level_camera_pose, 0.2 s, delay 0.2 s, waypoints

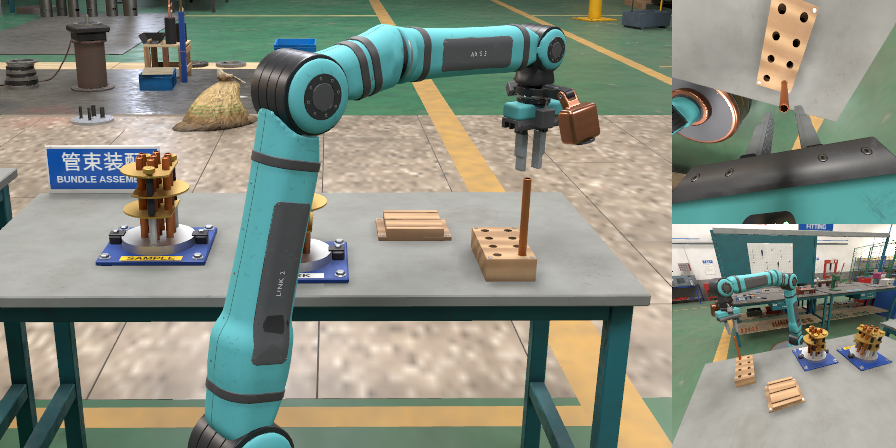R 376 441 1677, 0 100 0, 86 0 50, 30. Base. Camera 680, 0 32 95, 100 0 0
R594610669500600500586500550030 B500500500

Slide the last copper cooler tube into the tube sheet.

R594614669500600500586500551030
